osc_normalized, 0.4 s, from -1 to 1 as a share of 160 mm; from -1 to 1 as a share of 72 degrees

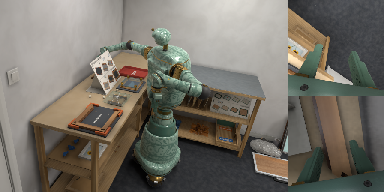R 388 -691 34, 31 19 -93, 77 -62 13, 46. L 371 409 208, 1 0 -100, 25 97 0, 46. Base. Camera 1093 1547 978, -44 -77 -46, -89 45 9

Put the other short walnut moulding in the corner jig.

[0.020, 0.010, -0.065, 0.000, 0.000, 0.000, 0.16, 0.000, 0.000, 0.000, 0.000, 0.000, 0.000, 0.17, 0.000, 0.000, 0.000]
